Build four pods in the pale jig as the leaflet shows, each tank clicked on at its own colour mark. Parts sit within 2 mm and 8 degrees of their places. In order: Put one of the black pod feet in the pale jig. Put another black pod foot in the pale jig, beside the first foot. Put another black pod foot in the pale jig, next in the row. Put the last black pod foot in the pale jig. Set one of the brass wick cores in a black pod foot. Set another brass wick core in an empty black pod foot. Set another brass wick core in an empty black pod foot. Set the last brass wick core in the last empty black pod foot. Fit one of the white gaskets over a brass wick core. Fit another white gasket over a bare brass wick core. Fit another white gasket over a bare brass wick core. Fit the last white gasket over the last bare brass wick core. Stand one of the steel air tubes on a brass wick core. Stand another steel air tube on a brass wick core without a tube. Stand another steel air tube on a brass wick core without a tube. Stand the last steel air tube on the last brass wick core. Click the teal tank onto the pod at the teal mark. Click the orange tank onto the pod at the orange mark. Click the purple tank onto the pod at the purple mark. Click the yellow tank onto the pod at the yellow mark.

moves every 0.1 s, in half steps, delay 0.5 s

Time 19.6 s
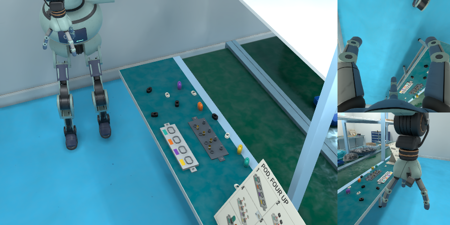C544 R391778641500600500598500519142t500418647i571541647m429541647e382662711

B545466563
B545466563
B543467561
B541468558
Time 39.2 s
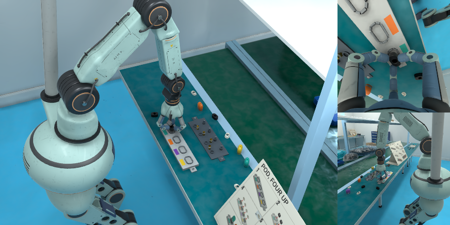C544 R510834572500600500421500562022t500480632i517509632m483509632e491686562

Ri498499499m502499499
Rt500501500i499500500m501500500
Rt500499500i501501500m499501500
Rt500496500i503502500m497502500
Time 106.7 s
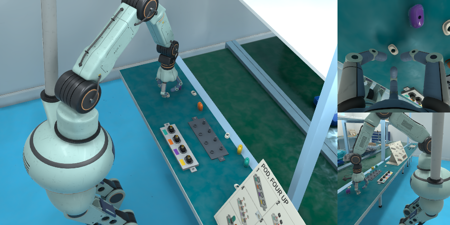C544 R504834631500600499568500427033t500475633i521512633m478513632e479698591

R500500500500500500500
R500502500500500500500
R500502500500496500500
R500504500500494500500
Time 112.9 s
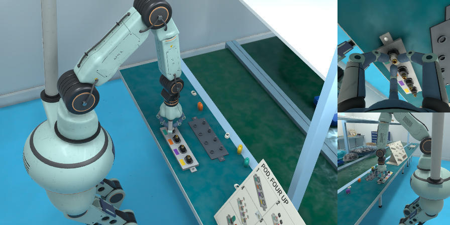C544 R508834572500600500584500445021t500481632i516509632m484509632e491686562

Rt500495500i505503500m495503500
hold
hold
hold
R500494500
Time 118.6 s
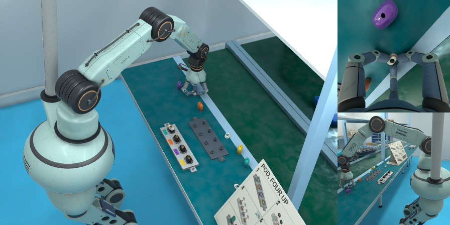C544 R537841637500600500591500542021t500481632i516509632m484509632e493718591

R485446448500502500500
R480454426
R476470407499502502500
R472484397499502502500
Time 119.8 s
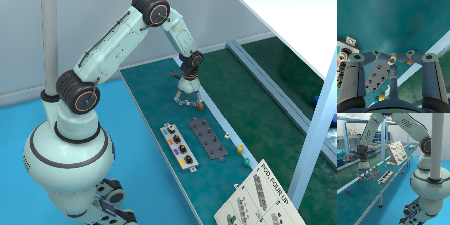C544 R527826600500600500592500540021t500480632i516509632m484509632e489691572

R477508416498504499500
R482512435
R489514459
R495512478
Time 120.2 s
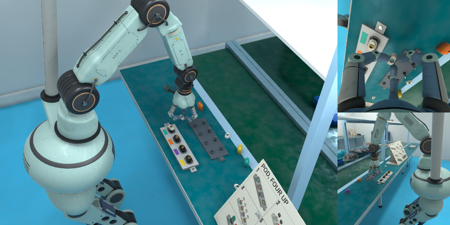C544 R521826577500600501592500538021t500480632i516509632m484509632e489684561

R498508493
hold
hold
hold
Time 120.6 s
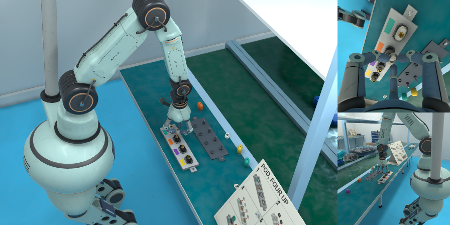C544 R516827560500600500593500536021t500481632i516509632m484509632e490682553

hold
R500502500500502500500
R501508498500504500500
R501512498
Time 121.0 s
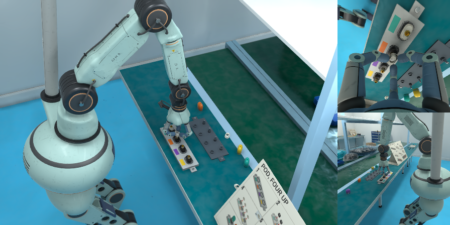C544 R516829558500600500593500536021t500481632i516509632m484509632e491683552

R500512500
R500514500
R500514500
R500512500
R500510500
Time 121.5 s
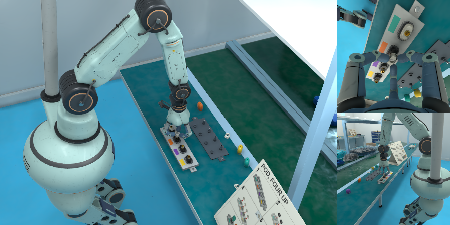C544 R516830558500600500594500535021t500481632i516509632m484509632e492683552

R500506500
hold
hold
hold
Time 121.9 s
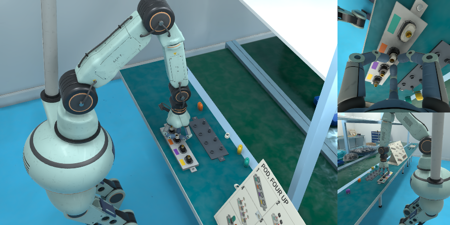C544 R516833558500600500594500534021t500481632i516509632m484509632e494685553

Rt500500499
Rt500498500i502501500m498501500
Rt500495500i504502500m496502500
Ri505503500m495503500
hold
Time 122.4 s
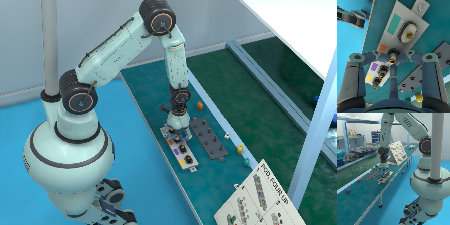C544 R516834558500600500594500535021t500481632i516509632m484509632e495687553

hold
hold
R500496500
R500488500
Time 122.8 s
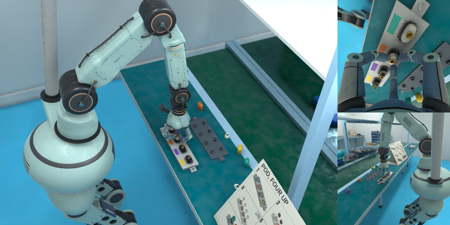C544 R516834558500600500594500535027t500477632i518510632m482510632e495687553

R500480500
R500476500
R509480502500504500500
R525488504500510500500
R547494509499516502500
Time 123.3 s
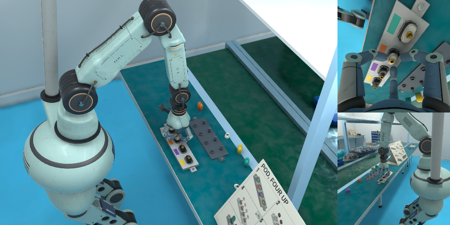C544 R516834558500600500594500535032t500475632i521512632m479512632e495686553

R568500510499524502500
R586502514500530500500
R597500515501534498500
R603500518501536498500
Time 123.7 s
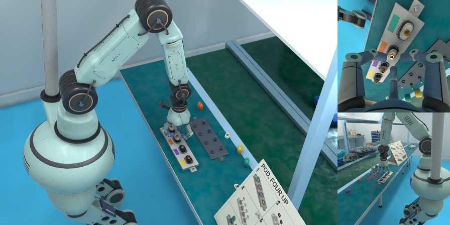C544 R516829558500600500594500534032t500475632i521512632m479512632e492683552

R604500516500538500500
R604506516500538500500
R602514516501536498500
R589522516501530498500
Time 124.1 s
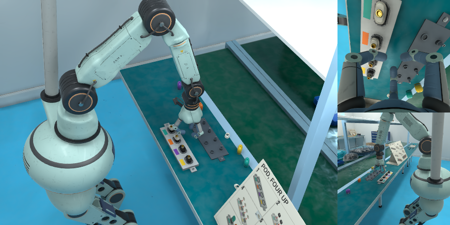C544 R530829561500600500599500517032t500475632i521512632m479512632e495686552

R571528513500524497500
R549528508500518497500
R525522504501510498500
R512514501
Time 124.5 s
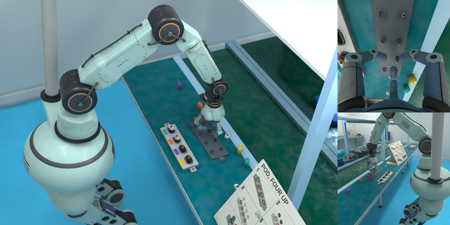C544 R553829564499600500599501489032t500475632i521512632m479512632e503696552

R504506501
hold
hold
hold
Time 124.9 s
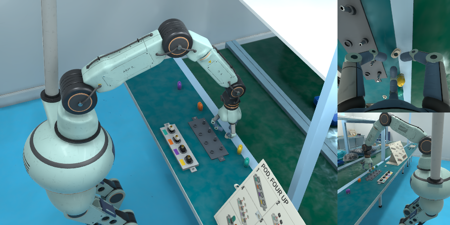C544 R568834567499600500596501470032t500475632i521512632m479512632e510709553

R498500499500502500500
R500502500500504500500
R500508500500504500500
R500512500
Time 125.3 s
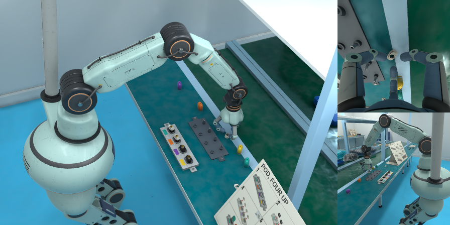C544 R570836567500600500595500469032t500475632i521512632m479512632e511711553

R500516500500502500500
R500516500
R500514500
R500510500
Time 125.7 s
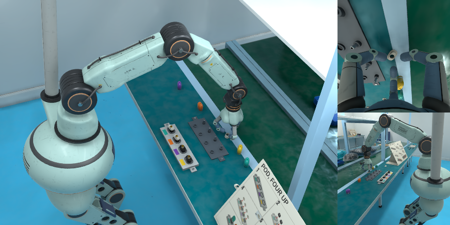C544 R570837567500600500594500467032t500475632i521512632m479512632e511711553

hold
hold
hold
Rt500506500i496498500m504498500
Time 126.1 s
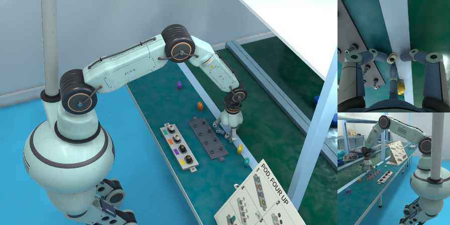C544 R570840567500600500594500466032t500475632i521512632m479512632e512713553

hold
Ri496498500m504498500
Rt500503500i496498500m504498500
Rt500503500i496498500m504498500
Rt500503500i496498500m504498500
Rt500499499i499499499m501499499
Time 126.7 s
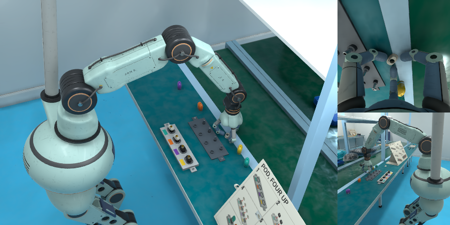C544 R570841567500600500594500466030t500477632i520511632m480511632e512714553

hold
hold
Rt500501499i499499499m501500499
Rt500502500
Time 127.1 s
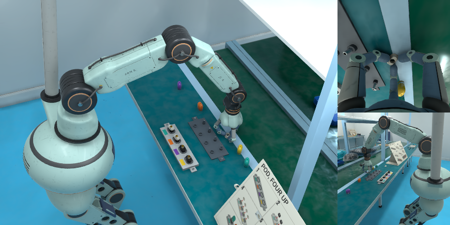C544 R570841567500600500594500466021t500482633i516509633m484509633e512714553

hold
Rm501499500
R500494500
R500484500i498499499
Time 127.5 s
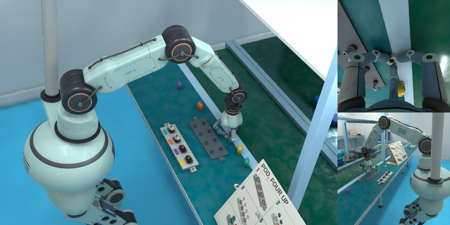C544 R570841567500600500594500466020t500481632i516509632m485508632e512714553

R495470496500498500500
R488456493500494500500
R471450488500486500500
R453450479499478502500
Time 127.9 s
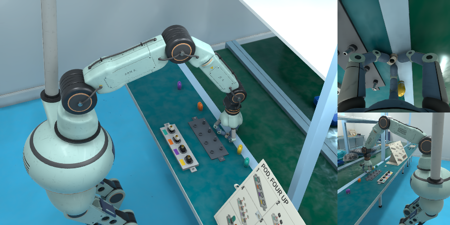C544 R570841567500600500594500466020t500481633i516509632m485509632e512714553

R438460472499472502500
R428476466499468502500
R422488464500464500500
R420496463500462500500
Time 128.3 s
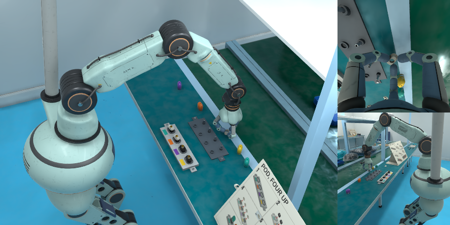C544 R568833566500600501595500469020t500481633i515509632m485509633e510709553

R420500463499462502500
R420500463499462502500
R422500464499464502500
R423502465499464502500
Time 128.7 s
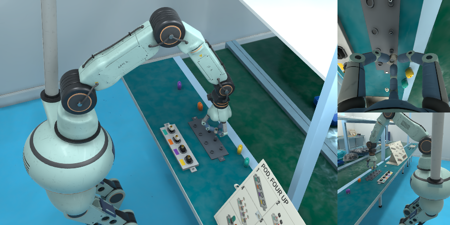C544 R554826560500600500600500491020t500481633i515509632m485509633e503695550

R432506470499468502500
R446510475499474502500
R462512483500482500500i499500500m502499499
R479512491502490501500
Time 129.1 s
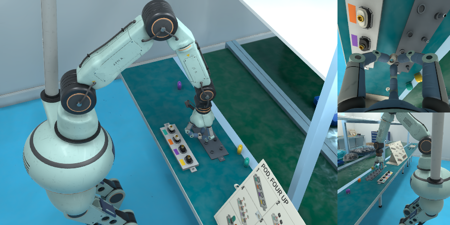C544 R537826552501600500598499519020t500481633i515509632m485509633e497687546

R491510495
R498504499499500502500
hold
R500500500
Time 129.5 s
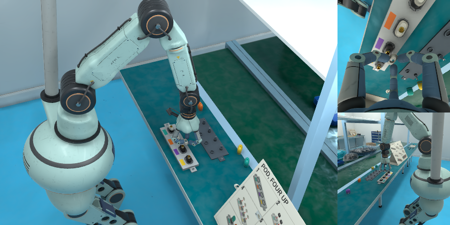C544 R523827546500600500591500540020t500481633i515509632m485509633e494683544

hold
hold
R500502500500498500500
R500506500
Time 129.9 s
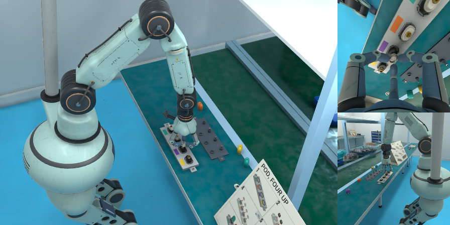C544 R521829545500600500590500543020t500481633i515509633m485509633e494683543

R501508498500498500500
R501512498
R500514500
R500514500
R500512500
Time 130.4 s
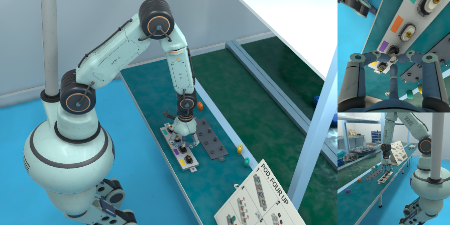C544 R521829545500600500590500544020t500481633i515509633m485509633e494683543

R500512500
R500508500
R500504500
hold
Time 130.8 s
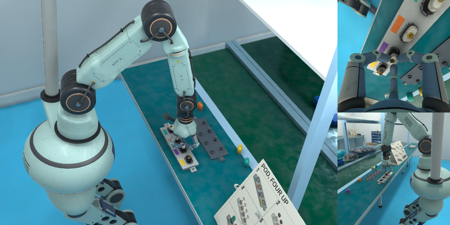C544 R521832545500600500590501544020t500481633i515509633m485509633e496685544

hold
Rt500501500i499499500m501499500
Rt500501500i500499500m500499500
Rt500498500i502501500m498501500
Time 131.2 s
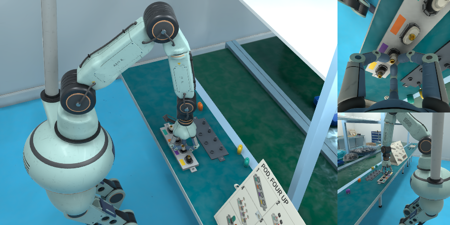C544 R521834545500600500590501544020t500481633i516510633m485509633e498687544

Rt500495500i504502500m496502500
Rt500494500i506504500m494503500
Ri506503500
Ri503502500
Ri501500500
R500496500
R500486500
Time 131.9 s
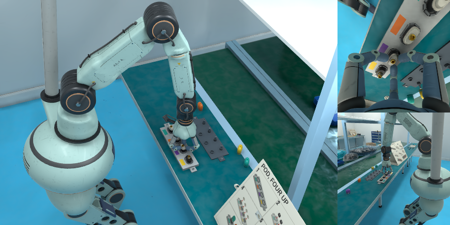C544 R521834544500600500590501544026t500478633i518511633m482510633e498687544

R500476500
R501470498
R509472492
R522482482
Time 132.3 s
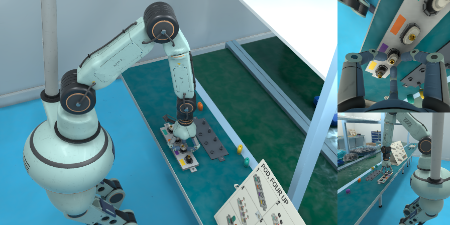C544 R521834545500600500590501544034t500475633i522513633m479512633e498687544

R539492467
R556498452
R570500440
R578500434
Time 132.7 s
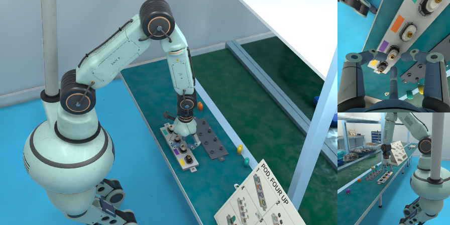C544 R522829544500600500590500544034t500475633i522513633m479512633e495684543

R580500431
R580500431
R579502432
R580502431
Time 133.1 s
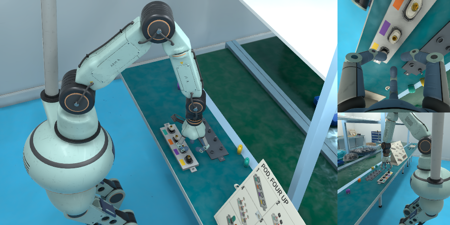C544 R531827536499600500590501544034t500475633i522513633m479512633e496684539

R579510432500498497500
R578520434
R570528440
R556532452
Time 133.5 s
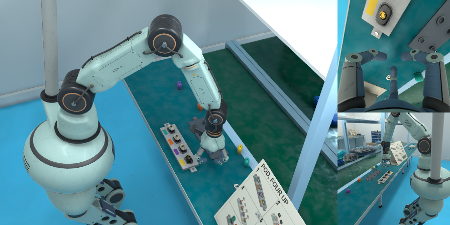C544 R548827521499600500590501544034t500475633i522513633m479512633e502690530

R538532468
R521526483
R508514493
hold
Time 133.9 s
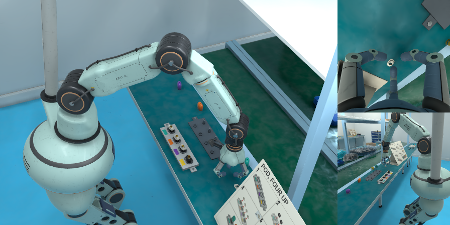C544 R565830506500600500589500545034t500475633i522513633m479512633e508701521

R500502500
hold
hold
hold
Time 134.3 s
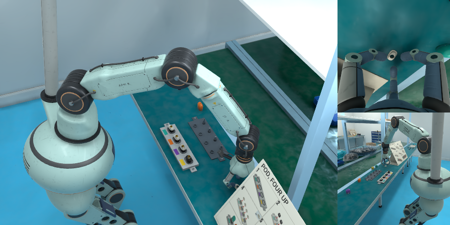C544 R572836500500600500589500545034t500475633i522513633m479512633e513711517

R500502500
R501508498
R501514498
R500516500
R500516500
R500514500
R500510500
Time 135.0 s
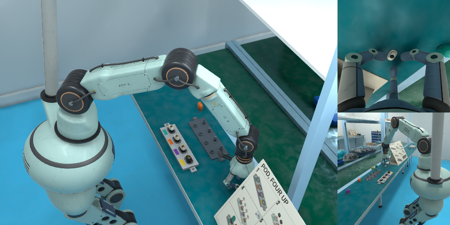C544 R572836500500600500589500545034t500475633i522513633m479512633e513712517

R500506500
Ri499500500
hold
Rt500501500
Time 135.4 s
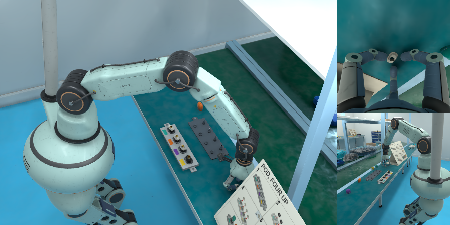C544 R573840500500600500589500545034t500475633i522513633m479512633e514714517

Rt500505500i496497500m505498500
hold
Rt500504500i496497500m504498500
Rt500503500i496498500m504497500
Rt500503500i496498500m504497500
Rt500503500i496498500m504498500
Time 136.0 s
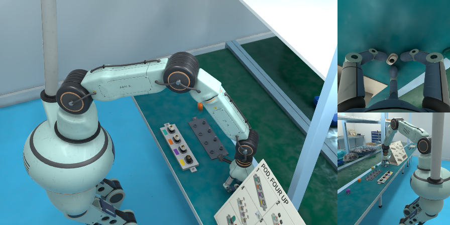C544 R573841500500600500589500545033t500475633i521512633m479512633e514715516

Rt500500499i499500499m501499499
hold
Rt500499499
hold
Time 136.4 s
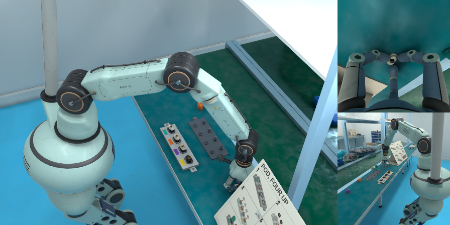C544 R573841500500600500589500545022t500481632i517509632m484510632e514715516

hold
R499490502t500501500i499499500
R496476502
R489460507
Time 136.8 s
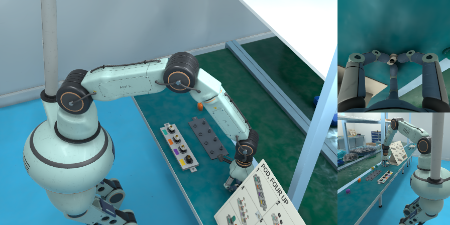C544 R573841500500600500589500545020t500481632i516509632m485509632e514715516

R479450514
R457448529499502502500
R437454542500504503500
R424468552502504501500
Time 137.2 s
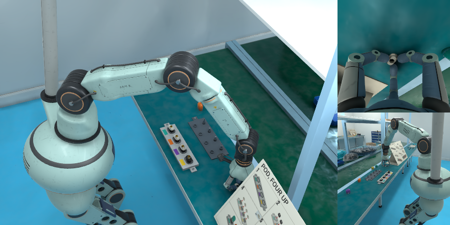C544 R573839500500600500589500545020t500480632i515509632m485509632e514715517

R413482559500504500500
R409494561500504500500
R409498564500504503500
R412500560500504503500
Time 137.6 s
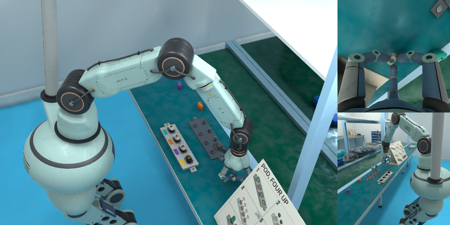C544 R566829505500600499590500544020t500481632i515509632m485509632e510704519

R417502557502504501500
R430508547502504501500
R445512538
R467514522
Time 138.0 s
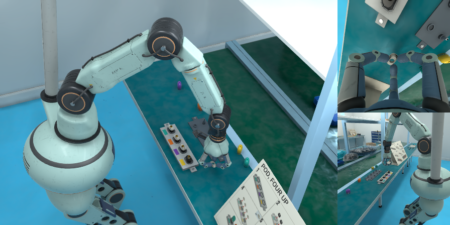C544 R547826517501600500591499541020t500481632i515509632m485509632e502690526

R484512510
R495506503
hold
R500500500
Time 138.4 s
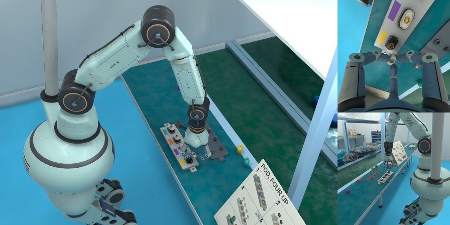C544 R530827529500600500592500538020t500481632i515509632m485509632e496684533

hold
R500500500500502500500
R500502500
R501504498500504500500
R501508498500506500500
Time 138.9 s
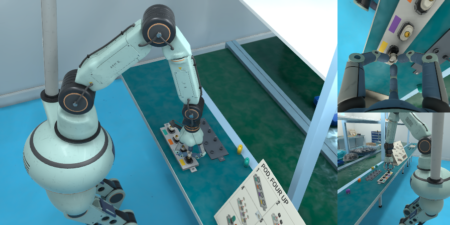C544 R527829531500600500592500538020t500481632i515509632m485509632e497684535

R500510500
R502512501500502500500
R502514501
R500514500
R500512500
